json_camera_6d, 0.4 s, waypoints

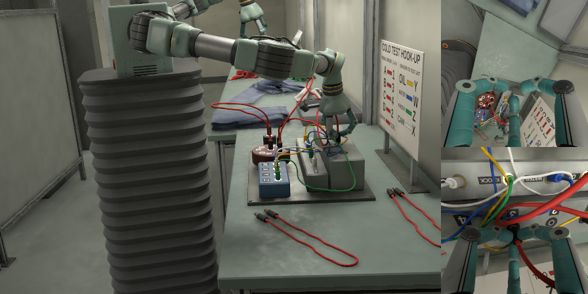R 366 -33 1451, 20 88 44, 56 -47 68, 12, tips 0 -11 130, 14 6 132, -14 7 132. L 154 -419 1840, 32 88 36, 61 -48 63, 22, tips 0 19 133, 17 -9 133, -16 -10 133. Base. Camera 561, -8 -95 -29
{"right": {"position": [0.366, -0.033, 1.451], "rotation": [-0.804, -0.113, 0.584, 0.561, -0.470, 0.682], "gripper": 0.012, "thumb": [0.000, -0.011, 0.130], "index": [0.014, 0.006, 0.132], "middle": [-0.014, 0.007, 0.132]}, "left": {"position": [0.154, -0.419, 1.840], "rotation": [-0.724, -0.018, 0.690, 0.612, -0.478, 0.630], "gripper": 0.022, "thumb": [0.000, 0.019, 0.133], "index": [0.017, -0.009, 0.133], "middle": [-0.016, -0.010, 0.133]}, "base": [0.000, 0.000, 0.000]}

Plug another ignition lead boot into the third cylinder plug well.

{"right": {"position": [0.370, -0.031, 1.456], "rotation": [-0.804, -0.120, 0.582, 0.582, -0.353, 0.732], "gripper": 0.023, "thumb": [0.000, -0.019, 0.132], "index": [0.017, 0.010, 0.132], "middle": [-0.017, 0.010, 0.133]}, "left": {"position": [0.155, -0.419, 1.840], "rotation": [-0.724, -0.018, 0.690, 0.612, -0.477, 0.630], "gripper": 0.024, "thumb": [0.000, 0.019, 0.133], "index": [0.017, -0.009, 0.133], "middle": [-0.017, -0.010, 0.133]}, "base": [0.000, 0.000, 0.001]}
